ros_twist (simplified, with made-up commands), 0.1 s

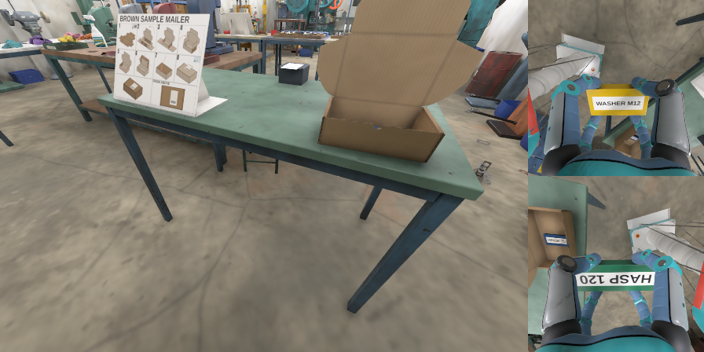R 373 -243 329, 0 0 -100, -50 87 0, 60, tips 0 -36 123, 37 0 123, 0 37 123, -39 0 123. L 373 244 327, 0 1 -100, 50 86 1, 62, tips 0 37 123, 36 0 123, 0 -39 123, -38 0 123. Base. Head 0 40. Camera 160 0 268, 77 0 -64, 0 -100 0

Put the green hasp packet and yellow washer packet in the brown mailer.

right_twist: {linear: {x: 0.000, y: 0.000, z: 0.000}, angular: {x: 0.00, y: 0.00, z: 0.00}}
right_gripper: {position: 0.045}
right_thumb: {thumb_x: 0.000, thumb_y: 0.000, thumb_z: 0.000}
right_index: {index_x: 0.000, index_y: 0.000, index_z: 0.000}
right_middle: {middle_x: 0.000, middle_y: 0.000, middle_z: 0.000}
right_ring: {ring_x: 0.000, ring_y: 0.000, ring_z: 0.000}
left_twist: {linear: {x: 0.000, y: 0.000, z: 0.000}, angular: {x: 0.00, y: 0.00, z: 0.00}}
left_gripper: {position: 0.048}
left_thumb: {thumb_x: 0.000, thumb_y: 0.000, thumb_z: 0.000}
left_index: {index_x: 0.000, index_y: 0.000, index_z: 0.000}
left_middle: {middle_x: 0.000, middle_y: 0.000, middle_z: 0.000}
left_ring: {ring_x: 0.000, ring_y: 0.000, ring_z: 0.000}
cmd_vel: {linear: {x: -0.136, y: 0.023}, angular: {z: -0.49}}
head: {pan: 0.00, tilt: 0.00}
